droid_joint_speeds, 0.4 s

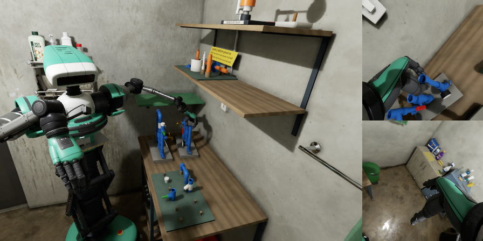R joints 92 48 -61 97 -113 94 -138, 534 -210 501, 0 0 -100, 100 0 0, 96, tips 15 -12 123, 21 106 124, 4 106 125, -13 107 122, -28 104 102. L joints 86 126 -100 97 80 -39 20, 223 710 253, 2 0 -100, -74 -67 -2, 20, tips 16 -27 124, 19 -62 126, 6 -62 124, -10 -43 56, -22 -42 51. Torso joints 391. Base. Camera 1085 -368 939, -61 68 -42, 72 69 7

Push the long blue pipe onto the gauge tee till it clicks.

[-0.03, 0.05, 0.01, 0.03, 0.01, -0.03, -0.01, 0.00, 0.000, 0.000, 0.000, 0.000, 0.000, 0.000, 0.000, 0.000, 0.000, 0.000, 0.000, 0.000, 0.000, 0.000, 0.000, 0.08, 0.08, 0.08, 0.12, -0.09, -0.10, 0.04, 0.94, 0.000, 0.000, 0.000, 0.000, 0.000, 0.000, 0.000, 0.000, 0.000, 0.000, 0.000, 0.000, 0.000, 0.000, 0.000, 0.008, 0.000, 0.000, 0.000]
